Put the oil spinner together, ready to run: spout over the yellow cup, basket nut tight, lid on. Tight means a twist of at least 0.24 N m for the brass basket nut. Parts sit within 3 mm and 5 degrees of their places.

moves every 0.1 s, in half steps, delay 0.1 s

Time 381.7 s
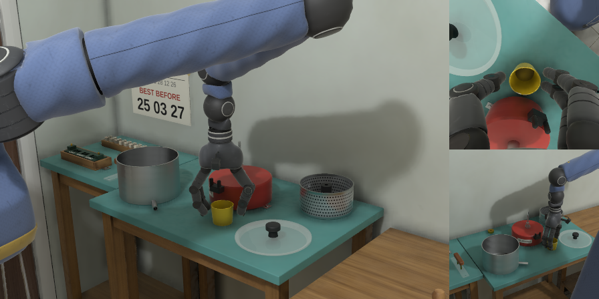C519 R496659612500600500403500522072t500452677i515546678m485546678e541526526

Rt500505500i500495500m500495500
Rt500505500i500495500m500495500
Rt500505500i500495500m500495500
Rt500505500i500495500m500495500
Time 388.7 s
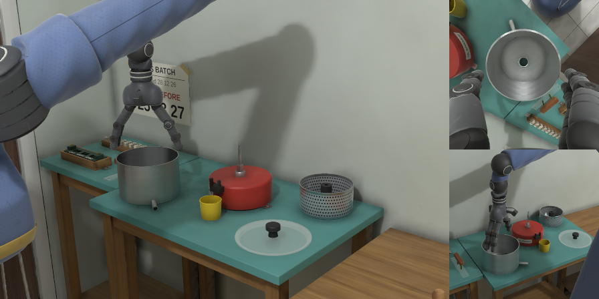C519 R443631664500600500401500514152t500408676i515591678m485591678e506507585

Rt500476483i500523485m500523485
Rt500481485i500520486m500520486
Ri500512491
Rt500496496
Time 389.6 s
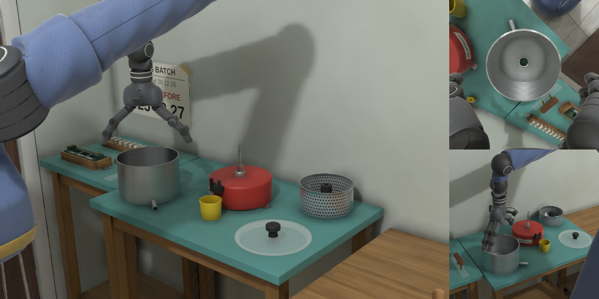C519 R443632664500600500401500514152t500382658i515617661m485617661e506508585

R499546497t500505504i500495503m500495503e503530512
R499542497t500501500i500499500m500500499
R498528499t500505503i500496502m500496502
R496514500t500501501i500498502m500497502
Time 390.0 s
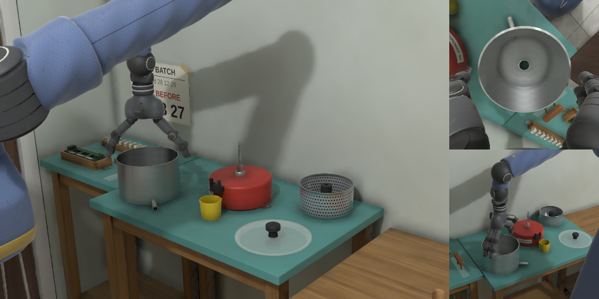C519 R443642664500600500401500514152t500389664i515610664m485611664e507513587

R496502498t500503502i500497502
Rt500508505i500493504m500493504
Rt500501501i500498502m500499501
Rt500508506i500491507m500492507
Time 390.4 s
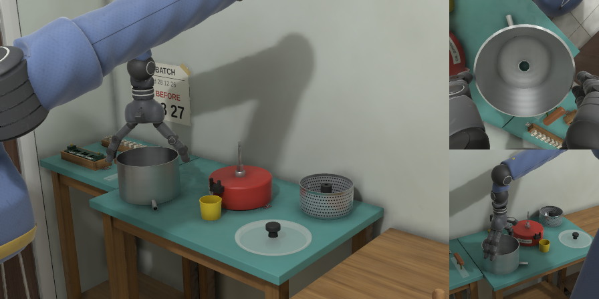C519 R443644664500600500401500514152t500393666i515607667m485607667e507514588

R497498501t500507506i500492507m500492507
Rt500509506i500489507m500489507
Rt500503502i500493504m500487507
Rt500507503i500494502m500494502
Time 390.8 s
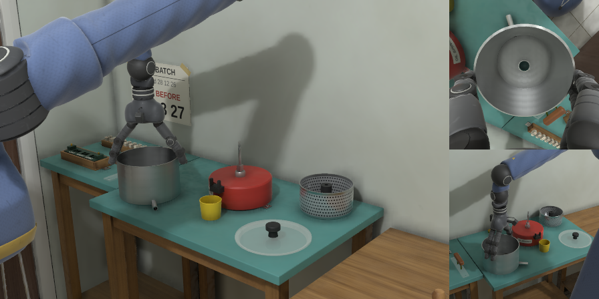C519 R443643664500600500401500514152t500399672i515600673m485600673e507514588

Rt500516507i500488505m500489505
Rt500525509i500483506m500483506
hold
Ri500482507m500481507
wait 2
R498482499
R498462499
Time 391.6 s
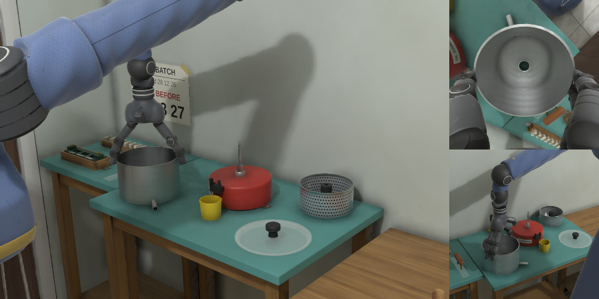C519 R443643664499600500401499514152t500402672i515598673m485599673e507515588

R497432501501508498500
R498408499501516498500e494452479
R503394499500524500500e498448472
R511392496500528500500e500450469
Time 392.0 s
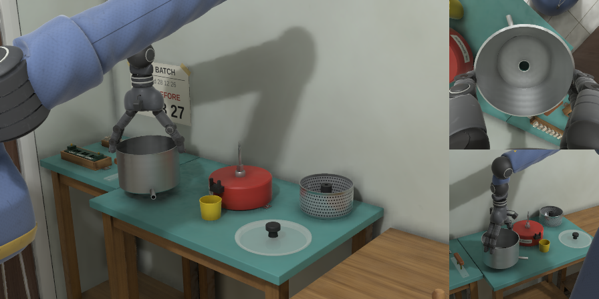C519 R444632664500600501402500520152t500402672i515598673m485599673e507508584

R523396494498530499500e501446462
R535402492498530499500e491424454
R552410490498530499500e497430447
R565418485500528500500e512454444
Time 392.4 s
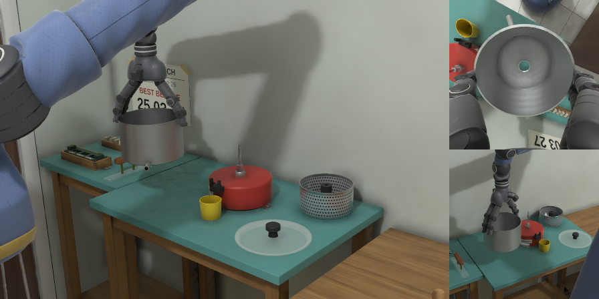C519 R449612663500600500408500540152t500402672i515598673m485599673e507495576

R578436482500528500500e514460440
R587450480498530499500e509458440
R591462478498530499500e516474445
R594470477498530499500e527494449
